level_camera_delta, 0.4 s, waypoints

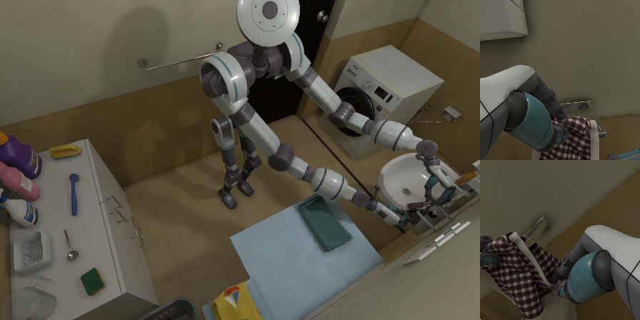R 914 1123 484, 96 24 17, 19 -6 -98, 0, tips 19 52 154, 31 63 155, 6 63 154. L 973 1003 504, -18 80 -57, -60 37 70, 2, tips 21 -46 153, 29 -67 153, 6 -70 153. Base. Camera 2055, 5 82 57, 100 -6 0

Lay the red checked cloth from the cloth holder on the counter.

R493499510505500503500t505529487i498479491m501491496 L500502501500500500534t500517501i500481501m500484501 B500500500
